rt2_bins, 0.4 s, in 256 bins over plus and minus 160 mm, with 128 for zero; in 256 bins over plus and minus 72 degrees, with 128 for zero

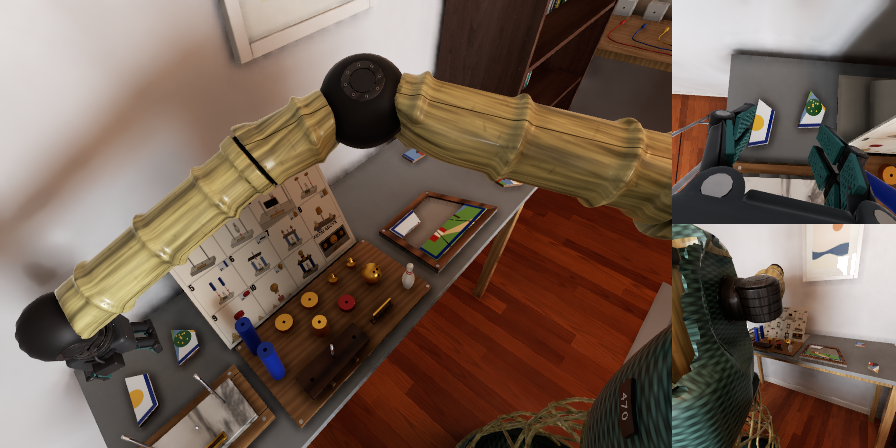R 925 181 147, 30 -12 -95, -52 -85 -6, 79. Camera 421 223 755, 35 -58 -74, -90 -44 -8

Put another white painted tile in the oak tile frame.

0 148 154 75 123 130 133 75
